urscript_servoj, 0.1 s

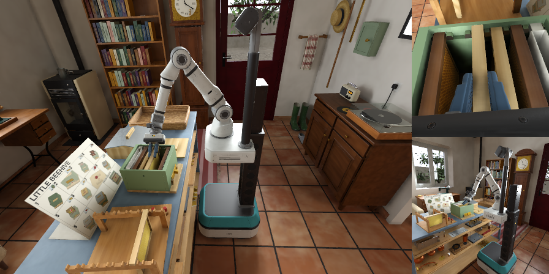R joints -15 29 129 91 51 27, 454 286 988, 4 81 -58, 100 -4 0, 19. Torso joints 545. Base. Camera 105 1107 1647, 5 -83 -55, -100 -3 -4
servoj([-0.2665, 0.5029, 2.2536, 1.5839, 0.8837, 0.4797])
rq_move(211)
set_torso([0.545])
set_base([0.000, 0.000, 0.0000])

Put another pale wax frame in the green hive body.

servoj([-0.2645, 0.5263, 2.2514, 1.5983, 0.8898, 0.4507])
rq_move(254)
